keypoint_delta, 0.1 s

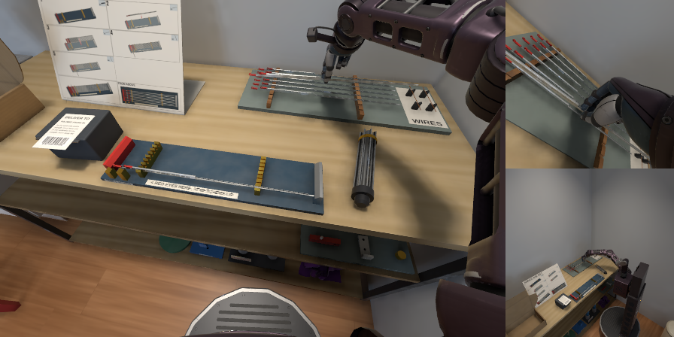R 202 297 548, 0 100 0, 21 0 98, 1, tips 13 32 104, 20 45 106, 6 46 106, -8 33 53, -18 33 47. Base. Head 2 52. Camera 1147, 0 79 62, 100 0 0

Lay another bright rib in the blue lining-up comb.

R485500488501500504499500496t501504499i500497499m500499499r500500501l500500500 B500500500
